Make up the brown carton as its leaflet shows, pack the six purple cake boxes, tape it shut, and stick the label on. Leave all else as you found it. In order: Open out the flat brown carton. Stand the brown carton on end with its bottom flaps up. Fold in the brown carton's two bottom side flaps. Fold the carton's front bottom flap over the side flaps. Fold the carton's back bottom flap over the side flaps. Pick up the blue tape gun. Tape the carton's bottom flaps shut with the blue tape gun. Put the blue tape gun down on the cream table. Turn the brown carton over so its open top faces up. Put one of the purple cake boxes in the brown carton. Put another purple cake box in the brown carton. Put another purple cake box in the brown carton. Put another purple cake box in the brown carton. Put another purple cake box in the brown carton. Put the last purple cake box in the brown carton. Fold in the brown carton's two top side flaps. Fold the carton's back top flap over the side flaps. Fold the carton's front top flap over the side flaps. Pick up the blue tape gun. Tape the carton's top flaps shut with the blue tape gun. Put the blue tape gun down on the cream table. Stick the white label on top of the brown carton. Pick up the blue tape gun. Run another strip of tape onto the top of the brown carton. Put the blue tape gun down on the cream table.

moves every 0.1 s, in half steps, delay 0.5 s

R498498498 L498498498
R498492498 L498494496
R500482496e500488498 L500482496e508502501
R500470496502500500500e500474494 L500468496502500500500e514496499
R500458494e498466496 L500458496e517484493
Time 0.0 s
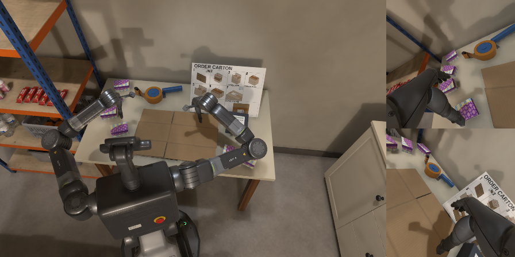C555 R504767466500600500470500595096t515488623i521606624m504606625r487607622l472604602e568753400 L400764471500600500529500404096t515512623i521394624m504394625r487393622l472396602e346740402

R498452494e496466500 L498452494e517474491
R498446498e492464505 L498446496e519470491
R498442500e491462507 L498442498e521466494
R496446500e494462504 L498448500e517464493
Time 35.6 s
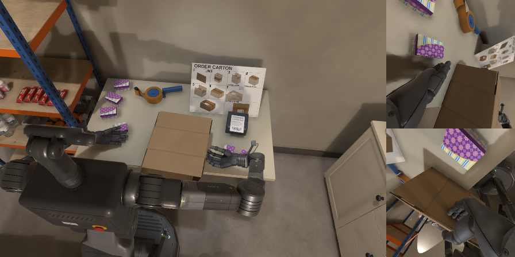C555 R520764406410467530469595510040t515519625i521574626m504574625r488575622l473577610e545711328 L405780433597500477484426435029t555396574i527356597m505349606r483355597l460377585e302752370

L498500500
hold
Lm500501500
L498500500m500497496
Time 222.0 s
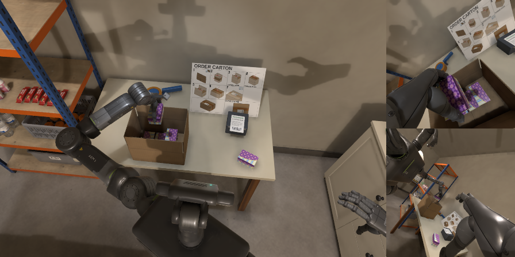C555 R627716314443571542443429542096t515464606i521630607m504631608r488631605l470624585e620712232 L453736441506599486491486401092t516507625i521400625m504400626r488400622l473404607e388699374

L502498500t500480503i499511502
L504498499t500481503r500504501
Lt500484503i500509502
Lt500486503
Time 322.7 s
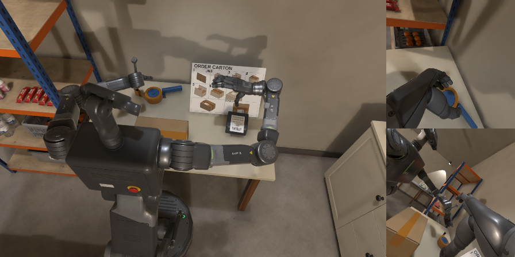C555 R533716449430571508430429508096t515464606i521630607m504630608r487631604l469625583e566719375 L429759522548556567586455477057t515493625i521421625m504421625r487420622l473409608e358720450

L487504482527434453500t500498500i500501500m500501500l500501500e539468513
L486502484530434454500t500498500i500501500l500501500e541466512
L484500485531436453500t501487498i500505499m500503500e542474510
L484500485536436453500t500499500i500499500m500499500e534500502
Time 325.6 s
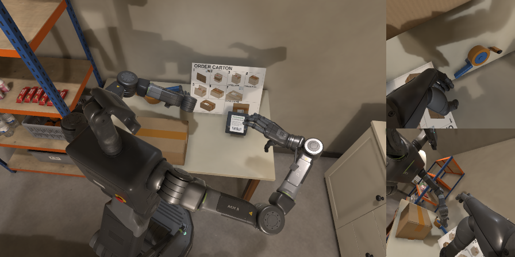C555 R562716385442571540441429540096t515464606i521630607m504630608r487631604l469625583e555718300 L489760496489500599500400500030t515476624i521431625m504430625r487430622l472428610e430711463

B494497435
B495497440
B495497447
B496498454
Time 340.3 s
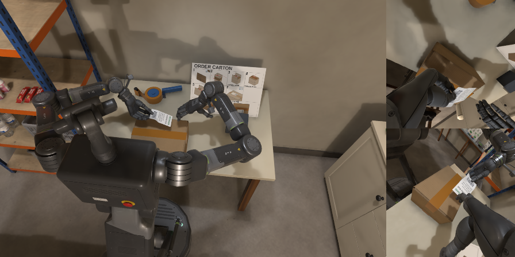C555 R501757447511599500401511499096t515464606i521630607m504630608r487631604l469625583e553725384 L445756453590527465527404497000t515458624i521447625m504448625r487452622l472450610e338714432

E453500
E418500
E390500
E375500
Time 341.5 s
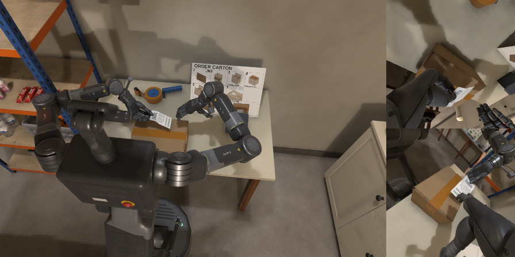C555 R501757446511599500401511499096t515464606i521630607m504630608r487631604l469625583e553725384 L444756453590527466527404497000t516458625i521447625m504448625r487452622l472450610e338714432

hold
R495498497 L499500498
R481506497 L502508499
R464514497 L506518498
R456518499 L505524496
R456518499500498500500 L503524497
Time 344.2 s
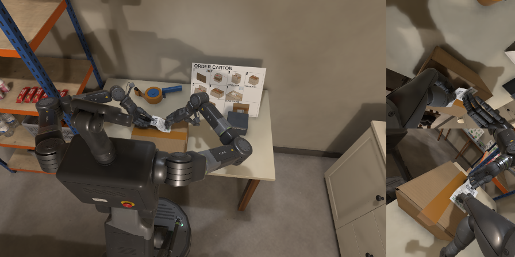C555 R485775447509600501400509498096t515464606i521630607m505630607r487631604l469625583e546735387 L444768453590527465528404497000t516459625i521447625m504448626r487452622l472450610e339719431

L498500499m500484501r501491500l500487500
Rm499500502 Lm500485500r500491500l500490500
Lt500502500m500484501r500495500
Lm500484501
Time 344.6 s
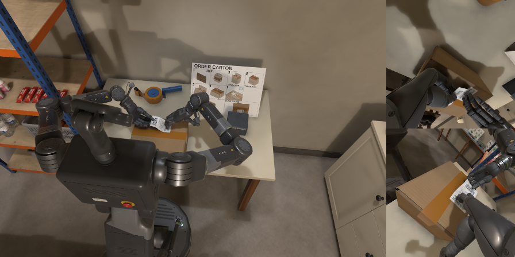C555 R485775447509600501400509498096t515464606i521630607m504630607r487631604l469625583e546735387 L444767453590527465528404497000t515461625i521446625m504448625r487450622l472448610e339719431

Lm500484502
Rm500498501 Lm500484503r500499500
Lm501483503
Rm500497501 L482514503m501483504
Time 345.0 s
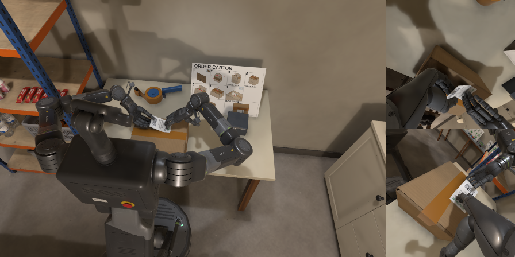C555 R485775446509600501400509498096t515464606i521630607m503632608r487631604l469625583e546735387 L444766453590527466528404497015t515470624i521437625m504443623r488439622l472435610e339719431

L466512505m500482503
L448512506m500482503
R498502501m501497502 L433512506499498498500m500484502
L419512501502494499500e441494464
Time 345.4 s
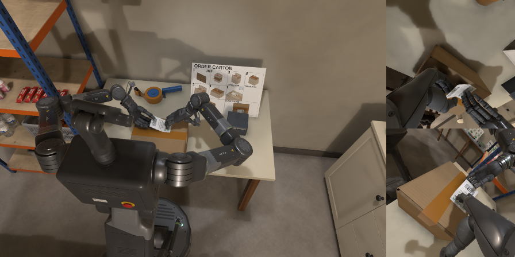C555 R485775446509600501400509498096t515464606i521630607m503632608r487631604l469625583e546735387 L445766453590527466528404497016t515470624i521437625m504440623r487436622l472434610e339718431

L404512497504490499500i499501500m499485502e424490450
L395512495504486499500e420488441
Rm501496502 L395512493504484499500e422488434
L409526492501486498500m499488501e436494439
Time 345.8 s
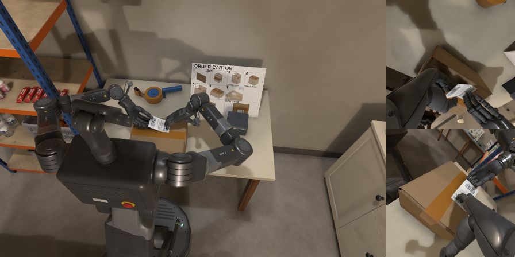C555 R485775446509600501400509498096t515464606i521630607m503632607r487631604l469625583e546735387 L440765454590527466528404497019t515470624i521436625m505437625r487436622l472434610e334718429

Rm501496503 L439544490501492498500m499490501
L470556489501496498500m499500500
L494562491m500503501
L511558493m500509499
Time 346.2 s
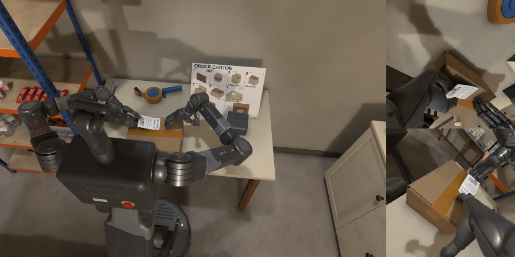C555 R484775447509600501400509498096t515464606i521630607m504632607r487631604l469625583e546735387 L421766454592528474528404496020t515470624i521437625m504433626r487436622l472434610e319715418

L523544492i501487505m501509499
L525524493i501494502
L521516492t501488498i501499500m500501499r500504500l500504500
Rm499501500 Lt502480496i500504499m500500499
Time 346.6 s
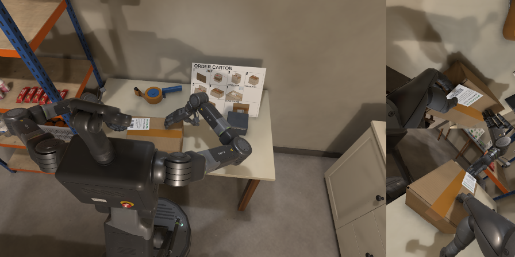C555 R484775447509600501400509498096t515464606i521630607m504630608r487631604l469625583e546735387 L410773453594527480527404497022t515470624i520441624m503425626r487436622l472434610e314716412

Rm499502500 Lt502473495i500507498m500501499
hold
R496504499m499503499
R482504503m499503499
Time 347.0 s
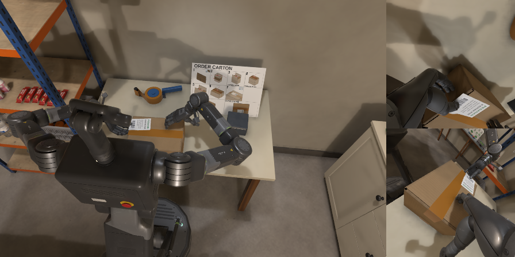C555 R484774447509600501400509498096t515464606i521630607m505627610r487631604l469625583e546735387 L412781452595526481526404496031t514482626i521437626m504436625r487436622l472434610e316720413

R470504504m499503499 Lt502474494
R468502505m499502500
R468502505499500498500
R468502505
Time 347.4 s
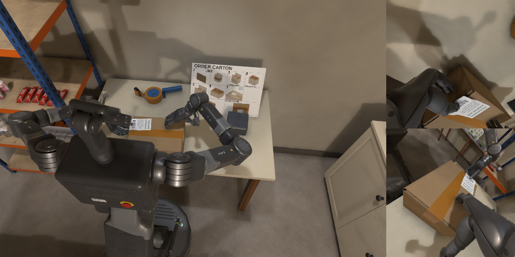C555 R484774446509600501400509498096t515464606i521630607m505628609r487631604l469625583e546735387 L412781452595526481526404497030t514482626i521438625m504436624r487440622l472438610e316720413

R468502505
R468502505
R470502504
R470502504m500499501
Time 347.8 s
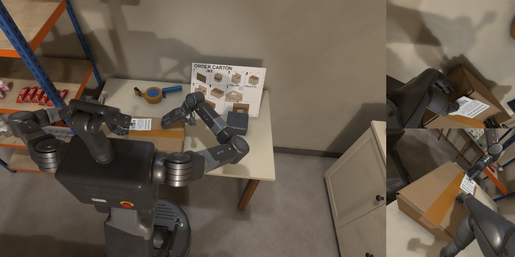C555 R479775447510600501401510498096t515464606i521630607m504631608r487631604l469625583e543736390 L412781453595526481526404497029t514482625i521439625m504437624r487440622l472438610e316720413

R468502505
R468502505
R476502502m500499501
R490502501
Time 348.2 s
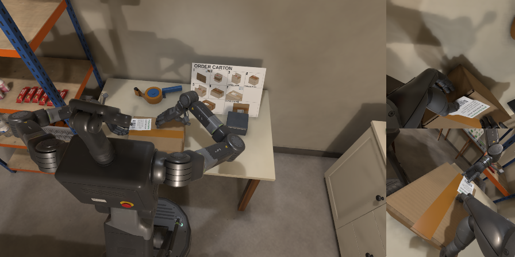C555 R471775448510600500400510498096t515464606i521630607m503632608r487631604l469625583e538737394 L412781453595526481526404497029t514482625i521439625m504437624r487440622l472438610e316720413

hold
Rm500502500
Rm500503499
R502488499 L505506495
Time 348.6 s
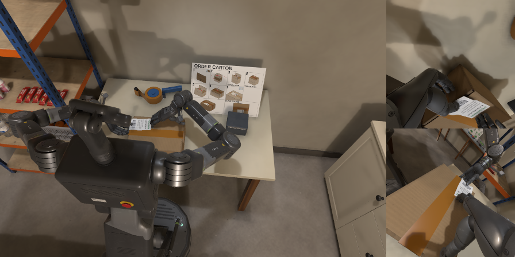C555 R464775449509600500400509498096t515464606i521630607m504630608r487631604l469625583e535738397 L412781453595526481526404497029t514482625i521439625m504437624r487440622l472438610e316720413

R506458498m500504499 L486502495
R526438489 L471492491
R557438472m500500499 L460476484t502476495
R581448455m500499500 L458458474t501479495
R593454448 L467440470t500505502i500493502m500500501r500496500l501496500
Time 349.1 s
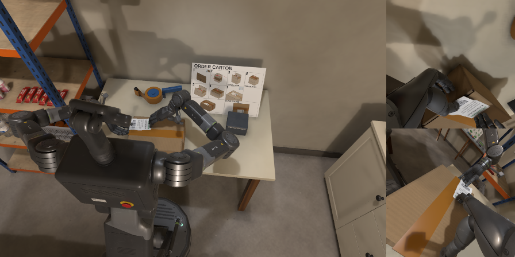C555 R463775449509600501400509498096t515464606i521630607m504628609r487631604l469625583e534739398 L412781453594527481526404497029t514482625i521439625m504437624r487440622l472438610e316720413

R599460444 L472434466
R599464446 L477436467t499510503
R569476463 L486456479500500500500
R527490484 L495482491i500499500
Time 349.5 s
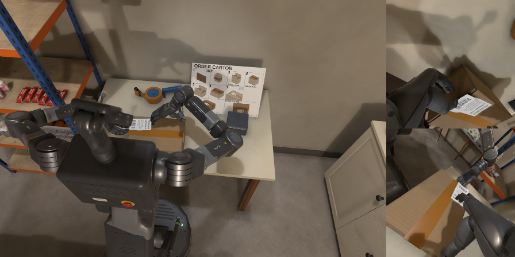C555 R469765447510599500401510498096t515464606i521630607m504631608r487631604l469625583e539734396 L408779451594527480527404497010t515465623i521444623m504437624r487440622l472438610e313718410

hold
hold
hold
hold
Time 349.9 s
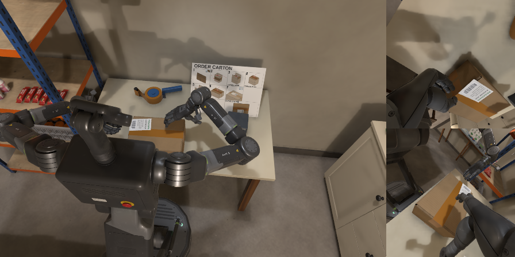C555 R491755435510599501401510498096t515464606i521630607m504631608r487631604l469625583e555725379 L401765444594528481527404497017t515469624i521438625m504437625r487436622l473434610e304710401

R509496494 L498492494
R548482472 L489468482
R592468450 L480442470
R608460440 L475430461
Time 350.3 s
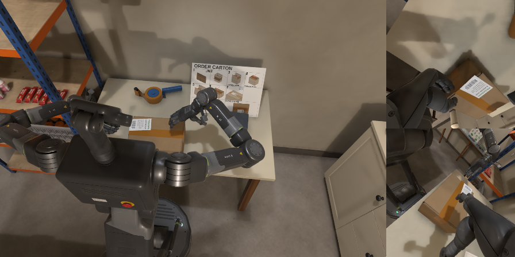C555 R492755434510599500401510498096t515464606i521630607m504631608r487631604l469625583e555725379 L401764444594527480527404497018t515470624i521437625m504437625r487436622l473434610e304710401

R599462444 L477436463
R559476467 L486462479
R520492490 L495488495
hold
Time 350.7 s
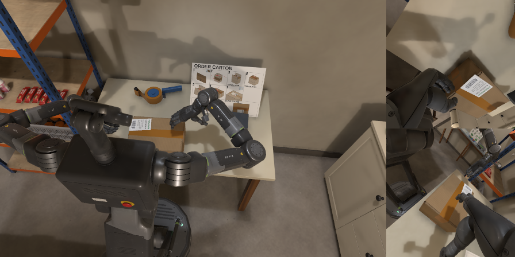C555 R499753431510599500401510498096t515464606i521630607m504631608r487631604l469625583e561720370 L399760442594527480527404497018t515470624i521437625m504437625r487436622l473434610e302707397

hold
hold
L499498498
R502500499
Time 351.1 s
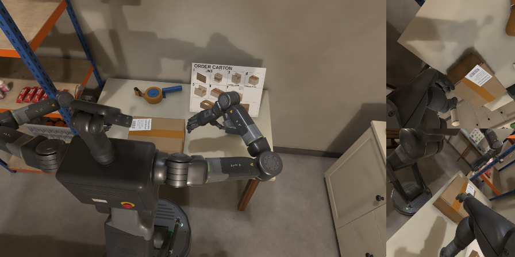C555 R515746421510599501401510498096t515464606i521630607m504631608r487631604l469625583e565711358 L395750435594528481528404497018t515470624i521437625m504437625r487436622l473434610e299703391

R502502501
hold
R501500502
hold
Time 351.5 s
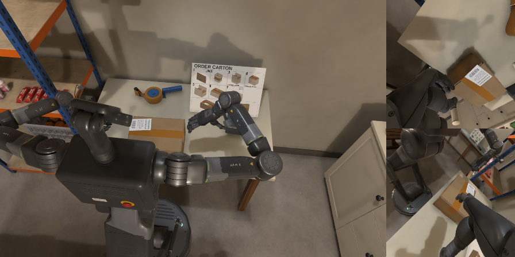C555 R515747422510599500401510498096t515464606i521630607m504631608r487631604l469625583e565711358 L395750436594527480527404497018t515470624i521437625m504437625r487436622l473434610e299703391

hold
R458508520502500499500
R415520540506498500500
R393524550506498500500
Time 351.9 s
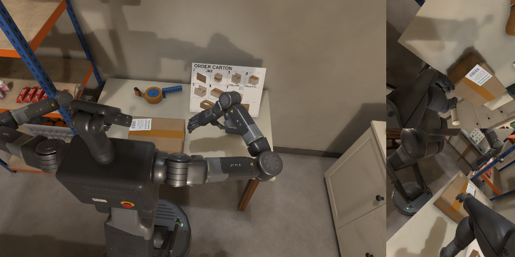C555 R515747422510599500401510498096t515464606i521630607m504631608r487631604l469625583e565711358 L395750436594527480527404497018t515470624i521437625m504437625r487436622l473434610e299703391

R395524549506498500500
R395524549506498500500
R397524549509498502500
R397524547509498502500
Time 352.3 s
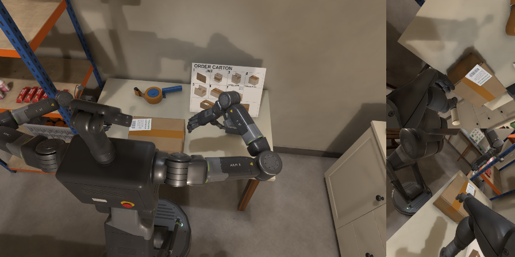C555 R513748423511599501401511498096t515464606i521630607m504631608r487631604l469625583e565713360 L395750436594527480527404497018t515470624i521437625m504437625r487436622l473434610e299703391

R399524546509498502500
R399524546509498502500
R401524546506498500500
R406526542506498500500
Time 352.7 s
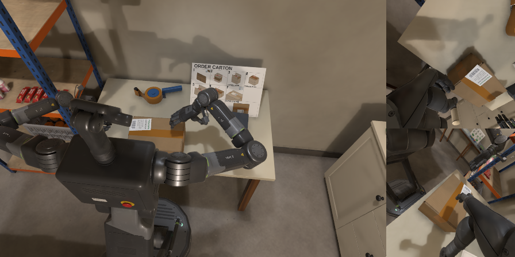C555 R488754435511599505401511497096t515464606i521630607m504631608r487631604l469625583e552727383 L395750436594527480527404497018t515470624i521437625m504437625r487436622l473434610e299703391

R415530538507500502500
R438536523
R463538510504500501500
R482538501
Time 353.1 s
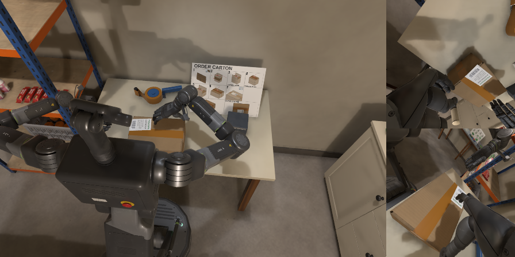C555 R466759446510599511401510496096t515464606i521630607m504631608r487631604l469625583e538734398 L395750436594527480527404497018t515470624i521437625m504437625r487436622l473434610e299703391

R489532499
R496526499
R500520500
R508510498
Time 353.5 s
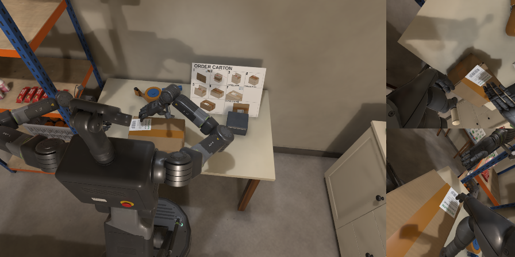C555 R451765452510599513401510496096t515464606i521630607m504631608r487631604l469625583e528737404 L394750436594527480527404497018t515470624i521437625m504437625r487436622l473434610e299703391

R512502497
R515498496
R515500496
R516500498
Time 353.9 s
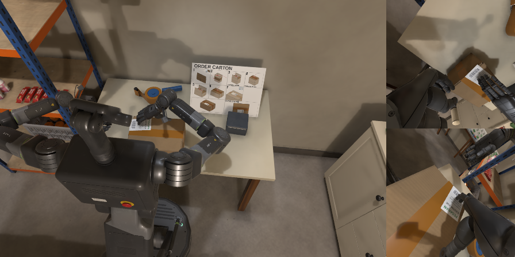C555 R447773453510598515401511496096t515464606i521630607m504631608r487631604l469625583e525740404 L395750436594527480527404497018t515470624i521437625m504437625r487436622l473434610e299703391

R514500498
R510498497
hold
hold
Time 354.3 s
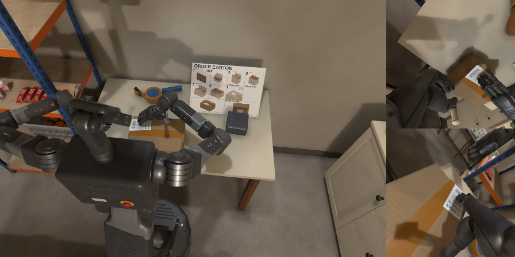C555 R449774453510598515401510496096t515464606i521630607m504631608r487631604l469625583e527740403 L395750436594527480527404497018t515470624i521437625m504437625r487436622l473434610e299703391

hold
R508500498
R514502498
R516502498
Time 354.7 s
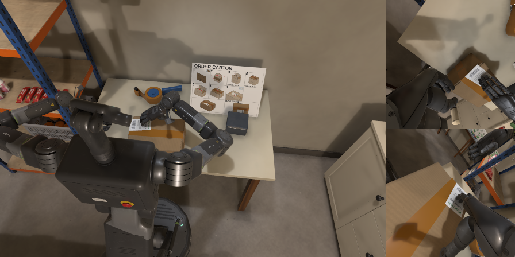C555 R451774453510598515401510496096t515464606i521630607m504631608r487631604l469625583e528740401 L395750436594527480527404497018t515470624i521437625m504437625r487436622l473434610e299703391

R516502498
R512500497
Rm500498501
hold
hold
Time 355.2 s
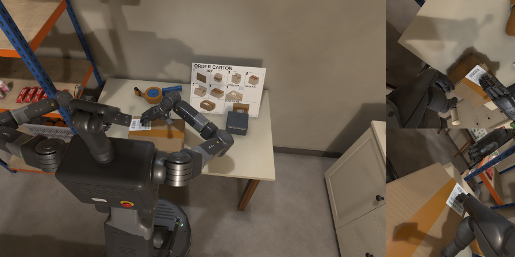C555 R453775453510598515401510496096t515464606i521630607m504631608r487631604l469625583e529740401 L395750436594527480527404497018t515470624i521437625m504437625r487436622l473434610e299703391

R496484499
R484470500m500498501
R456474499500504500500
R431488498500508500500m500501500
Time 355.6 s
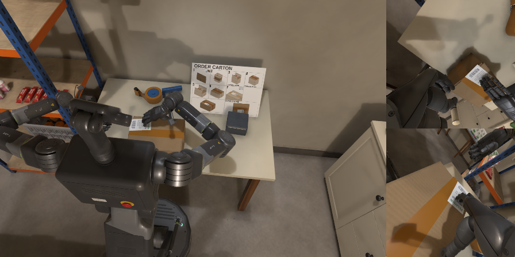C555 R455775452509598515401510496096t515464606i521630607m504632608r487631604l469625583e531740400 L395750436594527480527404497018t515470624i521437625m504437625r487436622l473434610e299703391

R418496497500510500500
R417498498500510500500
R429504499500508500500
R441510497501506502500
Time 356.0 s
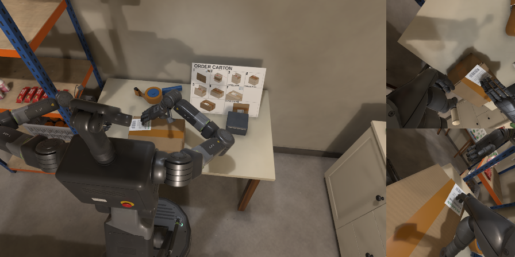C555 R450771452510598515401510497096t515464606i521630607m504630608r487631604l469625583e528739403 L395750436594527480527404497018t515470624i521437625m504437625r487436622l473434610e299703391

R468518498502504501500
R491522496
R508514498
R516504498
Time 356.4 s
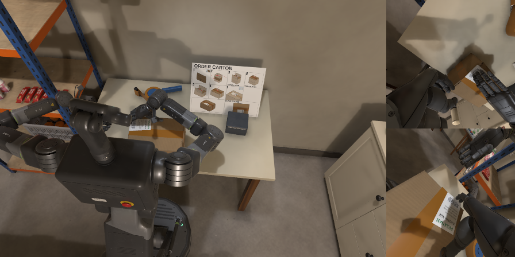C555 R433771452511599513401511503096t515464606i521630607m504631608r487631604l469625583e515741409 L394750436594527480527404497018t515470624i521437625m504437625r487436622l473434610e299703391

R520498497
R520498497
R518498497
R518498497
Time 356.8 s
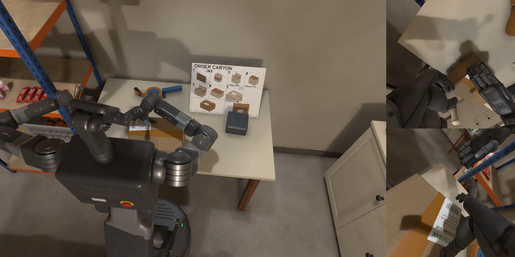C555 R429775452511598514401510505096t515464606i521630607m504631608r487631604l469625583e513743409 L395750436594527480527404497018t515470624i521437625m504437625r487436622l473434610e299703391

hold
Rm500499500
R504500499
Ri500498501
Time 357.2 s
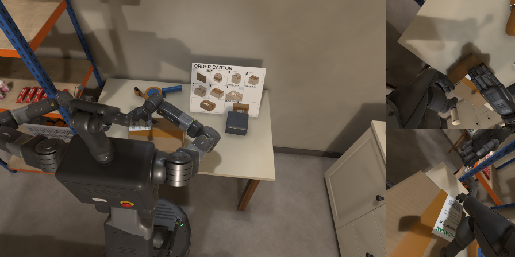C555 R433775452511598514401510505096t515464606i521630607m504631608r487631604l469625583e516743407 L395750436594527480527404497018t515470624i521437625m504437625r487436622l473434610e299703391

R501500498m500499500
R496498499
R489498499i500498502
R485498500
R485498500
R492500500i500501499
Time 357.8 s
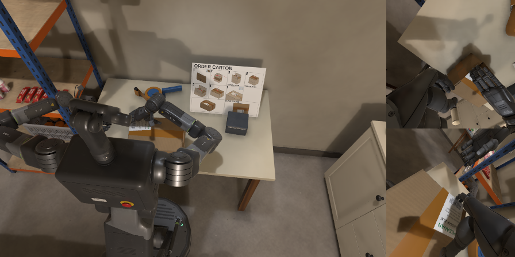C555 R434775452510598514401510505096t515464606i521631606m504631608r487631604l469625583e517743407 L395750436594527480527404497018t515470624i521437625m504437625r487436622l473434610e299703391

R499504498i500501499
R508504498
R516502498
R518498497
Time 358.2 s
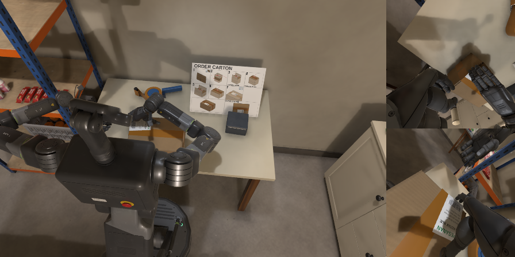C555 R432775452511598514401510505096t515464606i521629608m504630608r487631604l469625583e514743408 L395750436594527480527404497018t515470624i521437625m504437625r487436622l473434610e299703391

R518498497
hold
R508500498
Ri500498502m500498502
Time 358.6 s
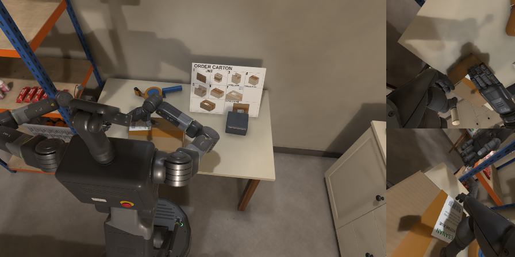C555 R432776452511598514401510505096t515464606i521630607m504630608r487631604l469625583e515744407 L395750436594527480527404497018t515470624i521437625m504437625r487436622l473434610e299703391

hold
Ri500497502m501497502
R498490499
R494480500i500496502m501497502
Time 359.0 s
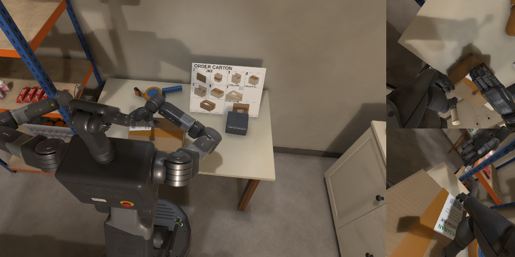C555 R434776452511598514401510505096t515464606i521631606m504632607r487631604l469625583e516744407 L395750436594527480527404497018t515470624i521437625m504437625r487436622l473434610e299703391

R499470498
R512464497i500501500m500501500
R532468497500498500500i500502499
R549474499500496500500
R564482499500494500500
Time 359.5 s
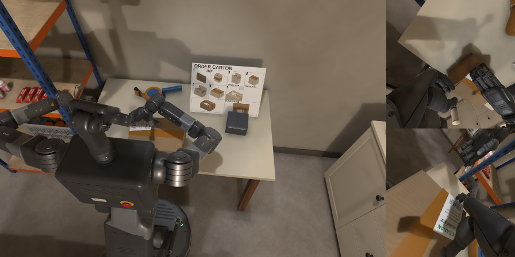C555 R434775452511598514401510505096t515464606i521629607m504630608r487631604l469625583e516743407 L395750436594527480527404497018t515470624i521437625m504437625r487436622l473434610e299703391

R570488500498494501500 L502502501
R564496499498494501500 L507516517500498494500
R555502497500496500500 L511534532498496486500
R551504497500496500500 L511542541499496482500
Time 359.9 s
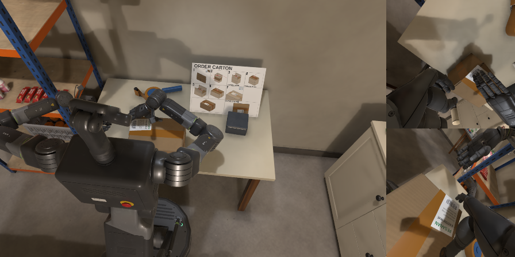C555 R439768452511598514401510504096t515464606i521630607m505630609r487631604l469625583e520740407 L395750436594527480527404497018t515470624i521437625m504437625r487436622l473434610e299703391

R549504497500496500500 L512544542499496482500
R549504499500496500500 L511542541499496482500
R551506497 L513544540499496482500
R547508498499498498500 L514542538500496484500
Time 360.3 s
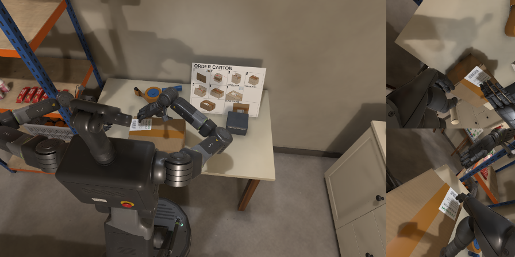C555 R452767452510598514400510500096t515464606i521630607m505630609r487631604l469625583e529738402 L396754440596523481523403498018t515470624i521437625m504437625r487436622l473434610e300705393

R539510498499496498500 L516540535498496486500
R529512498 L516534529499498490500
R518514497 L518530522500498494500
R508514498 L521524517
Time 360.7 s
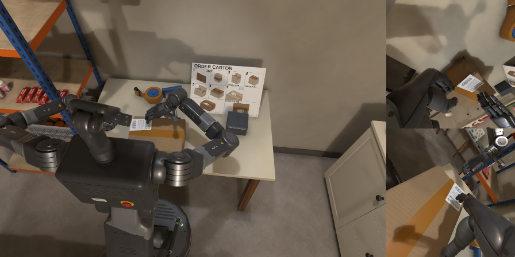C555 R462768451509599515401510497096t515464606i521630607m505630609r487631604l469625583e536737397 L398763449598509484509400499018t515470624i521437625m504437625r487436622l473434610e303712398

R503516497 L520522511e518512520
R503516497 L520522511e518510520
R503514497 L519520509500500500500
R501508498 L514512505
